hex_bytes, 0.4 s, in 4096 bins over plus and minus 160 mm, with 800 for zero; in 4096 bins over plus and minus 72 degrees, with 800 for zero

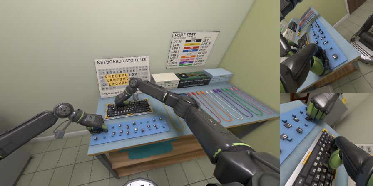R -121 505 429, 1 100 1, -98 1 -20, 4, tips 18 33 106, 18 59 108, 7 45 63, -10 43 56, -22 42 51. L -231 517 266, 0 100 -1, -99 0 -14, 4, tips 17 -33 106, 18 -61 108, 7 -43 74, -10 -40 66, -21 -39 59. Base. Camera 514, 0 64 77, 100 0 0

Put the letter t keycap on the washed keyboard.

8018007CA800800800D707F47B17FF7F386A7FE80080084E8067F98247F87F9821800800800800800800F8D7FF7FE7EC8018227EF8008008008018047F0800800800800800800
